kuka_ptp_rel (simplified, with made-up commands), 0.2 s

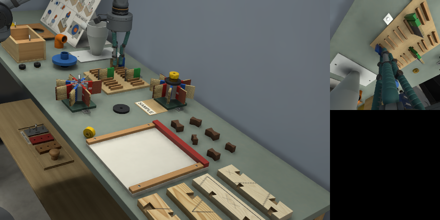R joints -21 22 52 65 -21 74 -21, 677 50 48, 0 -1 -100, -1 -100 1, 15. Torso joints 710. Base. Camera -134 -1292 685, 56 68 -47, 81 -58 12

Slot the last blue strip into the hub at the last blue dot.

PTP_REL {A1 0.23, A2 -0.29, A3 -0.49, A4 -0.24, A5 -0.30, A6 0.89, A7 -0.25}
GRIP(8.8)
